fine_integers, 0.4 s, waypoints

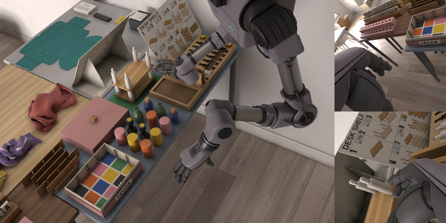R 234 -424 168, 84 -52 -14, -53 -77 -36, 80, tips 15 -5 125, 25 100 126, 5 79 124, -11 40 66, -27 37 59. L 333 301 322, -6 7 -100, -99 13 7, 96, tips 15 12 123, 26 -105 124, 5 -106 125, -16 -106 122, -40 -102 103. Base. Camera 564 931 1377, -17 -65 -75, -93 35 -9
23446,-42360,16813,20479,-10251,19809,7975,1493,-528,12479,2538,10028,12611,500,7866,12360,-1128,3988,6636,-2701,3743,5918,33332,30061,32174,-20683,23585,1471,9600,1501,1200,12308,2592,-10543,12444,500,-10620,12530,-1612,-10634,12168,-3972,-10202,10318,0,0,0

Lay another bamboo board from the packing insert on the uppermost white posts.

23439,-42363,16816,20483,-10260,19804,9600,1489,-1193,12312,2562,10522,12488,500,10666,12460,-1140,3987,6602,-2747,3820,5884,33336,30061,32178,-20683,23585,1469,9600,1500,1194,12310,2592,-10540,12445,500,-10616,12531,-1611,-10633,12168,-3972,-10201,10319,-5,-12,5
